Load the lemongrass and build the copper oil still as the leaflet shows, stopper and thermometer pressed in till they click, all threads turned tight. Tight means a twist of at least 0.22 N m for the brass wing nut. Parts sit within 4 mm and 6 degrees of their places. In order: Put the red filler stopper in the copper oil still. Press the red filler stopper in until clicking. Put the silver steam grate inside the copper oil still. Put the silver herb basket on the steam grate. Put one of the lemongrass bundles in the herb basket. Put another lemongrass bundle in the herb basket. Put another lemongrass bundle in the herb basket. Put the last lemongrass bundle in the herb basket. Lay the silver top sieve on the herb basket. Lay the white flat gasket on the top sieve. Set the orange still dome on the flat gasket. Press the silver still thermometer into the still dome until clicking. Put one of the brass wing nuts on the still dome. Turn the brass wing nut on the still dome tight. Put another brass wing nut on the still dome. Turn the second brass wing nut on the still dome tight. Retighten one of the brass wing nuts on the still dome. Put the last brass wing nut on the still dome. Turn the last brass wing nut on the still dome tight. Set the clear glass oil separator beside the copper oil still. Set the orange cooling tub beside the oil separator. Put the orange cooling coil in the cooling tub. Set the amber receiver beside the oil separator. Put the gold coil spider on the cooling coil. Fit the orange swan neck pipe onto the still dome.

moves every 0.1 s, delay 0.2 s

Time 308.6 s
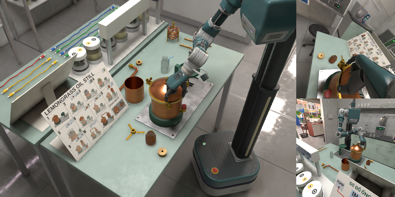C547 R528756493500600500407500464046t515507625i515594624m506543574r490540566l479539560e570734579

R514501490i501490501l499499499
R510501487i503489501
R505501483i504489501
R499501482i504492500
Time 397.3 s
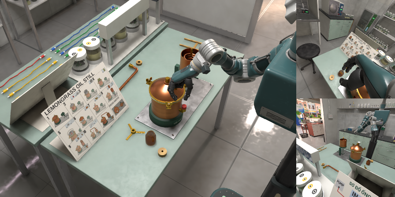C547 R528719458501597474401505514024t515527625i524566625m506567626r490540566l479539559e604725502

hold
R500501498
R500506498e500507500
R500514498e500515500
R501522498e501521500
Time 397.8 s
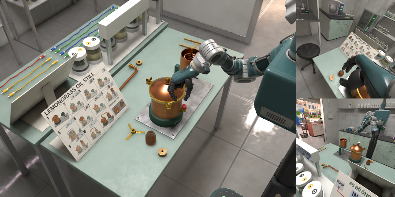C547 R528719458501597474401505514024t515527625i524566625m506567626r490540566l479539559e605725502

R500526498e504523500
R500524499e503522500
R500522499e501521501
R501521498e500521501
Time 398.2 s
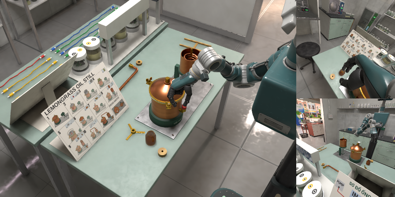C547 R528730458501597474401505514024t515527625i524566625m506567626r490540566l479539559e606735502

R501521498e500521501
R500521499e500521500
R500521499e500521500
R500516498e497520500
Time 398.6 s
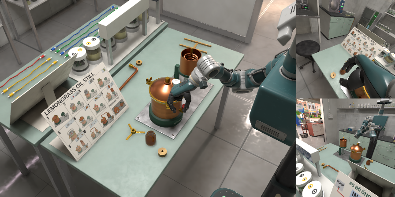C547 R528739458501597474401505514024t515527625i524566625m506567626r490540566l479539559e606744502

R500509498e495514501
hold
hold
hold
